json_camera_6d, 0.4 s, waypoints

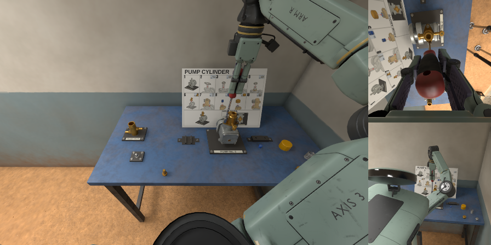R 175 -127 471, 0 74 67, -11 67 -73, 31. Base. Camera 532, 0 -73 -69
{"arm": {"position": [0.175, -0.127, 0.471], "rotation": [0.994, 0.076, -0.084, -0.113, 0.670, -0.734], "gripper": 0.031}, "base": [0.000, 0.000, 0.000]}

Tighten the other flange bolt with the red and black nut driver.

{"arm": {"position": [0.177, -0.128, 0.470], "rotation": [0.690, 0.494, -0.529, -0.724, 0.464, -0.511], "gripper": 0.022}, "base": [0.000, 0.000, 0.000]}
